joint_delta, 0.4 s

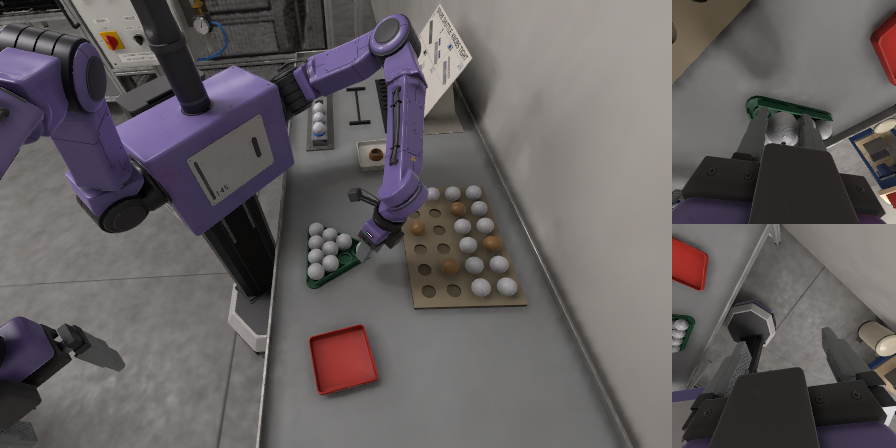R joints 166 -15 -45 96 52 -101 -13, 407 -421 1224, 0 0 -100, 0 -100 0, 94. L joints 123 29 49 101 -23 -74 62, 456 87 966, -21 -21 -95, -6 -97 23, 41. Torso joints 753. Base. Camera 704 -244 1623, -44 41 -80, 74 67 -7

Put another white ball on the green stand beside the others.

R500500500500500501500500 L534505474577529560629460 B500500500
